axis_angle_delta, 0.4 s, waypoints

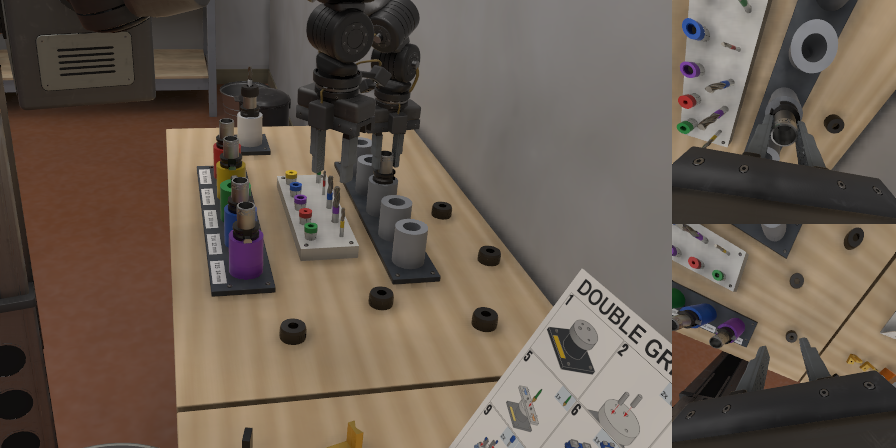R 380 -226 262, 0 0 -100, 49 -87 0, 43. L 626 53 125, 0 0 -100, 100 -4 0, 31. Base. Camera -64 -1193 738, 38 80 -47, 92 -40 6

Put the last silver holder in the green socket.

right position: 0.0 0.0 0.0
left position: 0.0 0.1 4.0; rotation: -0.20 -0.06 -0.98 0.8; gripper: 0.0
base: 0.0 0.0 0.0
